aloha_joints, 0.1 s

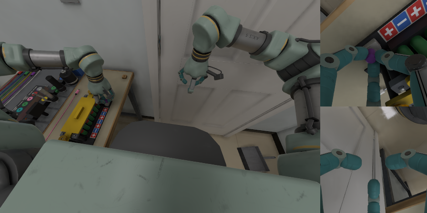R joints 90 25 -80 109 -130 124 105, 448 -77 139, 0 -1 -100, -43 90 -1, 36, tips 0 -26 132, 23 12 132, -22 13 132. L joints 104 63 -117 124 -125 102 -158, 371 350 44, -9 16 -98, -99 11 11, 9, tips 0 10 145, 15 -9 146, -9 -5 145. Torso joints 299. Base. Camera 94 11 518, 51 7 -86, 14 -99 0
[1.811, 1.091, -2.044, 2.165, -2.183, 1.785, -2.763, 0.06, 0.000, 0.010, 0.145, 0.015, -0.009, 0.146, -0.009, -0.005, 0.145, 1.577, 0.442, -1.400, 1.904, -2.270, 2.159, 1.837, 0.25, 0.000, -0.026, 0.132, 0.023, 0.012, 0.132, -0.022, 0.013, 0.132, 0.299, 0.000, 0.000, 0.000]

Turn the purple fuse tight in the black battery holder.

[1.812, 1.098, -2.047, 2.167, -2.185, 1.787, -2.768, 0.08, 0.000, -0.009, 0.133, -0.014, 0.008, 0.124, 0.018, 0.009, 0.125, 1.577, 0.442, -1.400, 1.905, -2.270, 2.159, 1.838, 0.25, 0.000, -0.026, 0.132, 0.022, 0.012, 0.132, -0.022, 0.014, 0.132, 0.299, 0.000, 0.000, 0.000]
